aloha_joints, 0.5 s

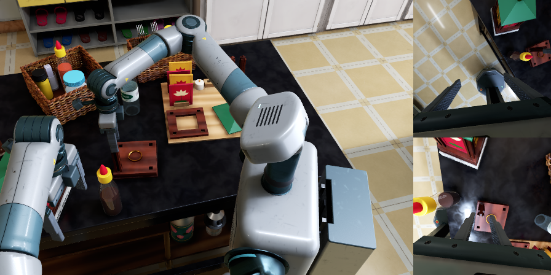R joints 105 51 -102 112 -82 86 44, 560 -284 175, 0 0 -100, 26 -97 0, 44. L joints 120 28 -90 104 -61 97 -102, 514 96 378, 0 0 -100, 0 -100 0, 128. Torso joints 778. Base. Camera 152 528 1188, 8 -66 -75, -99 -17 4
[2.094, 0.496, -1.566, 1.818, -1.062, 1.698, -1.783, 1.00, 1.835, 0.898, -1.787, 1.953, -1.428, 1.504, 0.769, 0.34, 0.778, 0.000, 0.000, 0.000]

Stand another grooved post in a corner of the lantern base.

[2.093, 0.496, -1.567, 1.818, -1.063, 1.697, -1.785, 1.00, 1.934, 1.187, -1.787, 2.040, -1.403, 1.617, 0.551, 0.34, 0.778, 0.000, 0.000, 0.000]
